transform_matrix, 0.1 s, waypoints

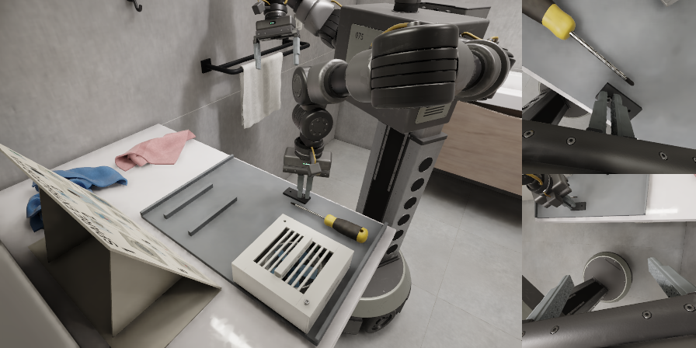R 354 -152 273, 14 41 -90, 71 -68 -20, 110. L 421 170 34, 0 0 -100, 81 -58 0, 8. Base. Camera 758 675 527, -32 -74 -59, -92 39 0
right matrix: 0.696 0.705 0.137 0.354 0.607 -0.679 0.413 -0.152 0.384 -0.204 -0.900 0.273; gripper: 0.110
left matrix: 0.581 0.814 -0.003 0.421 0.814 -0.581 -0.003 0.170 -0.004 -0.001 -1.000 0.034; gripper: 0.008
base: 0.000 0.000 0.000

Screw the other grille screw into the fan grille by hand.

right matrix: 0.696 0.705 0.137 0.354 0.607 -0.679 0.413 -0.152 0.384 -0.204 -0.900 0.274
left matrix: 0.274 0.962 -0.001 0.425 0.962 -0.274 -0.004 0.179 -0.004 0.000 -1.000 0.074; gripper: 0.000
